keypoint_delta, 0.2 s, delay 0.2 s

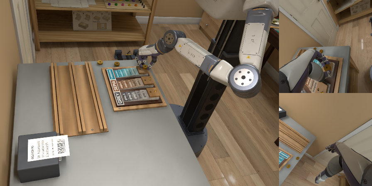R -47 373 1085, 0 100 0, -95 0 -30, 96, tips 15 -12 123, 21 106 124, 4 106 125, -13 107 122, -28 104 102. L 143 681 943, 0 100 -1, 85 0 -52, 18, tips 16 -28 124, 25 -61 126, 6 -60 126, -10 -43 56, -22 -41 51. Camera 731, 11 67 74, 99 -17 0

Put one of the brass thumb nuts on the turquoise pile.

R500500501500500499500500499 L501500501474500500526500505t501483495i498509497m500507497r500500500l500500500
